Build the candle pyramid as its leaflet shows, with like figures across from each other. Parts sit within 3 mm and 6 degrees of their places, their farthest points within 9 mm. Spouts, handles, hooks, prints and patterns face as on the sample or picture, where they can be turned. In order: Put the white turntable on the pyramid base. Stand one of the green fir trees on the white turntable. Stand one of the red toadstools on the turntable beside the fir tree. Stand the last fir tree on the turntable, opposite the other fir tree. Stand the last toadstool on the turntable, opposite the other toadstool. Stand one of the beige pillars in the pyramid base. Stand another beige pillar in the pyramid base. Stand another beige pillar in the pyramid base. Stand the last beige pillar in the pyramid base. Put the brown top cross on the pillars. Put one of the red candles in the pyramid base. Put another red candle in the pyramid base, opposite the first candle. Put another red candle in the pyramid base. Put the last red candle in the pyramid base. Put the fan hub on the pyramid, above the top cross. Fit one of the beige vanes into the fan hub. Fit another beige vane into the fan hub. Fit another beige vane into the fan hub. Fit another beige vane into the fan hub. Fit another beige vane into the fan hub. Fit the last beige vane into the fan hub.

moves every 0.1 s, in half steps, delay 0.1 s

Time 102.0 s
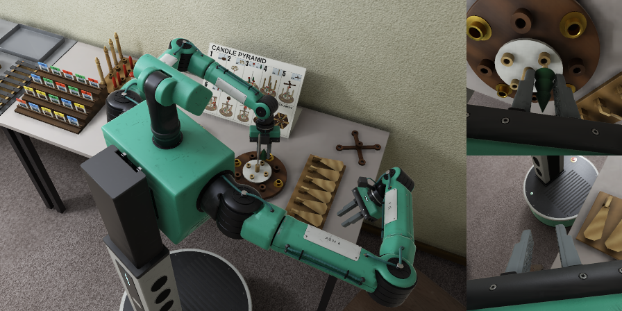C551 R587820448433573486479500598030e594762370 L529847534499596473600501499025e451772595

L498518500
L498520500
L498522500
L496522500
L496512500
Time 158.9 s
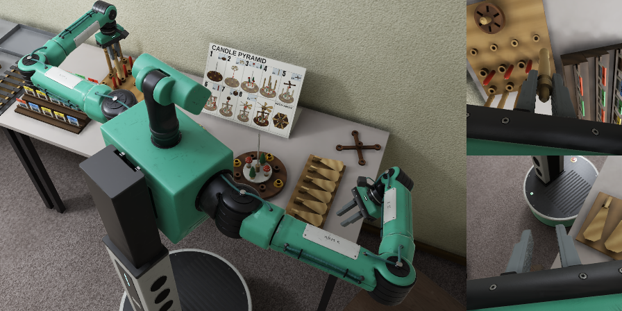C551 R587820448433573486479500598030e594761370 L383810636499600501428500430018e333758557

L594506436
L594504438e514500520
L594504438
L594506438
L594506438
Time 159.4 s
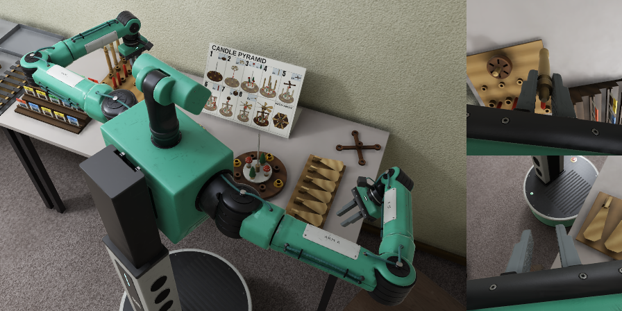C551 R587820448433573486479500598030e594761370 L408811620499600501428500430018e336757562

L592504438
L592504438
L590504436
L588504434
L586504431
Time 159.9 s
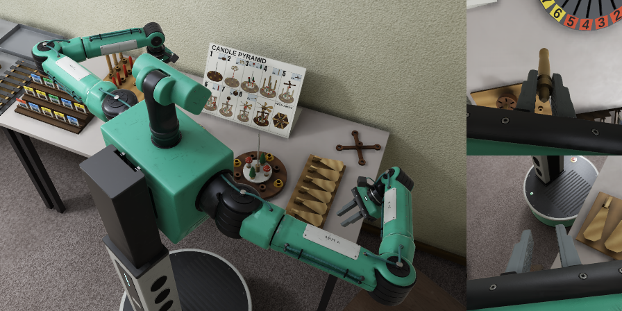C551 R587820448433573486479500598030e594761370 L433813603499600500428500430018e347754574

L587504429
L585504429
Re502500502 L581504427e576482555
L577504422
L576502420
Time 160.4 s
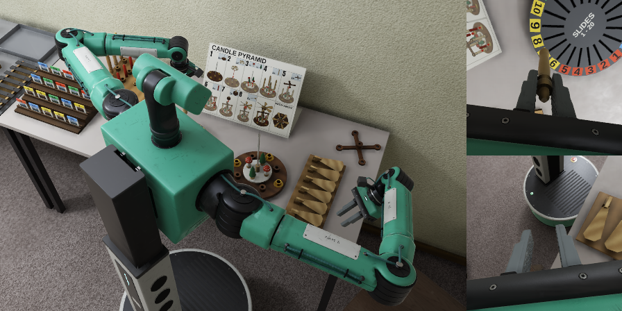C551 R587820448433573486479500598030e594761370 L454815586499600500428500430018e361751586

L574506416
L572504416e605486546
L568504415e610486541
L566504413e615490535
L565504411e626496527
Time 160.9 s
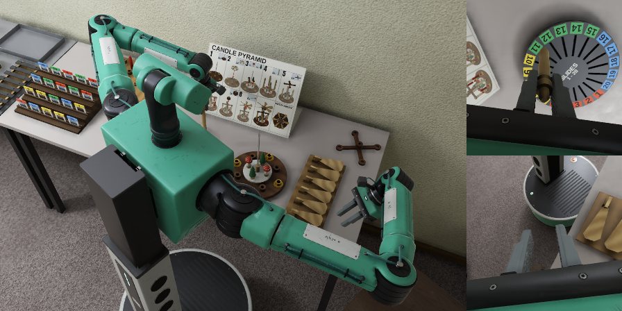C551 R587820448433573486479500598030e594761370 L474816564499600501428500430018e388748598

L563504409e631494519
L563504409
L563504411
L563504411
L562504415
